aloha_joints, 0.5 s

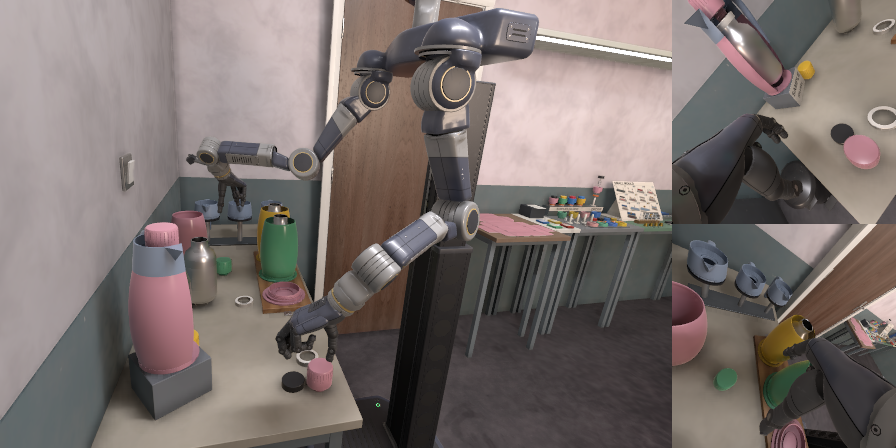R joints 0 44 24 48 -53 -102 104, 501 -401 293, -3 0 -100, -59 -81 2, 96, tips 15 -12 123, 23 104 125, 6 107 125, -10 40 66, -21 39 60. L joints -2 -14 33 90 42 -59 -66, 346 302 171, 0 0 -100, -93 36 0, 68, tips 15 -6 124, 24 -88 125, 6 -88 125, -10 -40 66, -21 -39 59. Torso joints 829. Base. Camera 493 908 635, -27 -92 -29, -96 26 8
[-0.034, -0.246, 0.577, 1.566, 0.734, -1.027, -1.154, 0.71, 0.015, -0.006, 0.124, 0.024, -0.088, 0.125, 0.006, -0.088, 0.125, -0.010, -0.040, 0.066, -0.021, -0.039, 0.059, 0.003, 0.768, 0.422, 0.846, -0.920, -1.775, 1.812, 1.00, 0.015, -0.012, 0.123, 0.023, 0.104, 0.125, 0.006, 0.107, 0.125, -0.010, 0.040, 0.066, -0.021, 0.039, 0.060, 0.829, 0.000, 0.000, 0.000]

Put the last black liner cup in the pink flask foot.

[-0.109, -0.143, 0.607, 1.366, 0.765, -1.129, -1.515, 0.71, 0.015, -0.005, 0.124, 0.024, -0.089, 0.125, 0.006, -0.089, 0.125, -0.010, -0.041, 0.066, -0.021, -0.039, 0.060, 0.003, 0.768, 0.422, 0.846, -0.920, -1.775, 1.812, 1.00, 0.015, -0.013, 0.123, 0.023, 0.106, 0.125, 0.007, 0.107, 0.126, -0.010, 0.040, 0.066, -0.021, 0.039, 0.060, 0.829, 0.000, 0.000, 0.000]
